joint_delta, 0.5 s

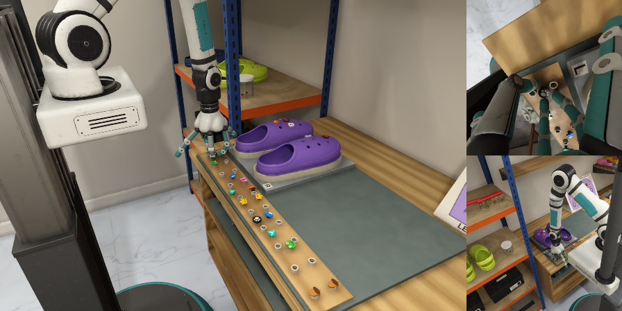R joints -21 41 132 -2 7 102, 386 122 32, 0 0 -100, 18 -98 0, 29, tips 0 -22 147, 113 -37 129, 13 18 147, -13 18 147, -112 -36 129. Torso joints 824. Base. Camera 84 -767 541, 34 80 -49, 91 -41 -5

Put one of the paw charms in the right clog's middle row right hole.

R501500501498500518490t500505500i500500500m497495500r503496500l500500500 B500500500
